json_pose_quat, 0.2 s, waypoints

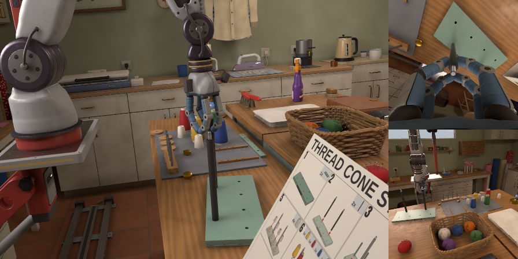R 621 -37 202, 0 -1 -100, 48 -87 1, 9, tips 18 -12 146, 18 13 146, -18 6 144, -18 -4 143. Base. Camera 486 -947 458, 11 96 -27, 99 -14 -8
{"arm": {"position": [0.621, -0.037, 0.202], "rotation": [0.003, 0.968, 0.250, 0.000], "gripper": 0.009, "thumb": [0.018, -0.012, 0.146], "index": [0.018, 0.013, 0.146], "middle": [-0.018, 0.006, 0.144], "ring": [-0.018, -0.004, 0.143]}, "base": [0.000, 0.000, 0.000]}

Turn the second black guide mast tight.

{"arm": {"position": [0.621, -0.018, 0.202], "rotation": [0.001, 0.973, -0.231, -0.001], "gripper": 0.000, "thumb": [0.019, 0.003, 0.139], "index": [0.017, -0.010, 0.135], "middle": [-0.018, -0.008, 0.136], "ring": [-0.018, 0.009, 0.136]}, "base": [0.000, -0.001, 0.000]}
